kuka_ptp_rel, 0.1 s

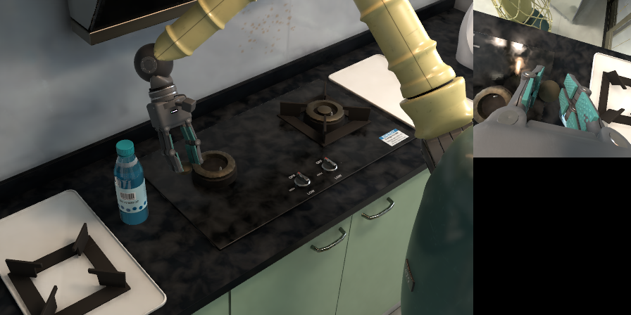R joints 151 31 2 104 -7 -67 50, 643 -335 170, -28 41 -87, 82 57 1, 40. Torso joints 552. Base. Camera 530 749 1040, -1 -78 -62, -100 0 0

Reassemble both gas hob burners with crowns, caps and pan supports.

PTP_REL {A1 0.47, A2 1.14, A3 -1.78, A4 0.36, A5 -1.27, A6 0.16, A7 -1.50}
GRIP(27.7)
